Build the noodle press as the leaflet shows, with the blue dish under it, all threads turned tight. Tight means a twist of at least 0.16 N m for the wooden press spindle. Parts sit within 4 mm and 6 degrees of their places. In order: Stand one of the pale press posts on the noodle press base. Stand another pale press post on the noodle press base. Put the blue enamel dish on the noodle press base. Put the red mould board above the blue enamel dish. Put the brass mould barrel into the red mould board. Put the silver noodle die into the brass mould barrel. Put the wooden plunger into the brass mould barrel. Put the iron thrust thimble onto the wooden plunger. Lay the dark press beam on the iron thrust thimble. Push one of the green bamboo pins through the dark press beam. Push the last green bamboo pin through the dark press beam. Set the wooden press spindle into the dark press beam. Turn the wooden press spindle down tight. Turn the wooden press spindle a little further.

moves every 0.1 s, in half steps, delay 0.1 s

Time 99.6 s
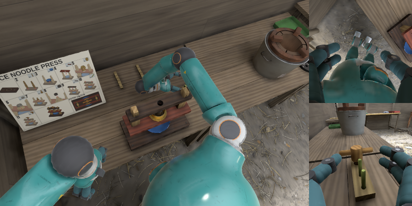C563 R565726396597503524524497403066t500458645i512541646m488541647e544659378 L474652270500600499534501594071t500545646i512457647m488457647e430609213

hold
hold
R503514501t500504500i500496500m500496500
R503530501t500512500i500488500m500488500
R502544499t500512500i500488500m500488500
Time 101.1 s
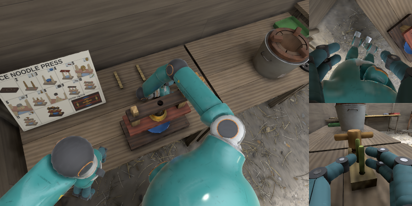C563 R565739396597503524524497403015t500484643i512517645m488516645e542670376 L474652270500600499534501594071t500545646i512457647m488457647e430609212

hold
R497498499t500502501i500497501m500497501
Rt500505500i500496500m500495500
Rt500505500i500495500m500495500
Rt500505500i500495500m500495500
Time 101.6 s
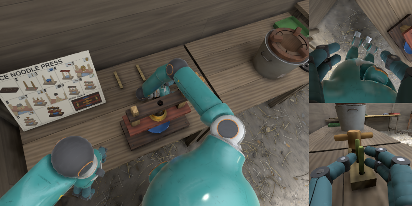C563 R565738396597503524524497403009t500486645i512513647m488513647e542670376 L474652270500600499534501594071t500545646i512457647m488457647e430609212

Rt500499500i500495500m500499500
Rt500503499i500498499m500497499
Rt500507497i500497498m500495498
Rt500511495i500496497m500493497
Rt500509496i500495498
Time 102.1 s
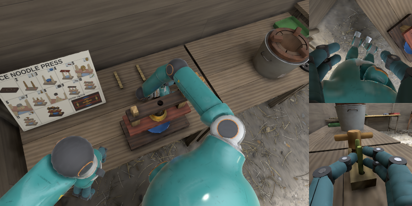C563 R565738396597503524524497403006t500488646i512511647m488511647e542670376 L474652270500600499534501594071t500545646i512457647m488457647e430609212

Rt500509497i500493498m500493497
R500498500t500508497
R500490500
R500480500
R500470500
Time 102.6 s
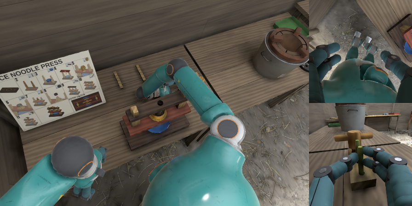C563 R565737396597503524524497403005t500489645i512511647m488511647e542668376 L474652270500600499534501594071t500545646i512457647m488457647e430609212

R502462499
R500454500498500501500
R496446501491498505500
R480428503465488520500
R465410505438476534500
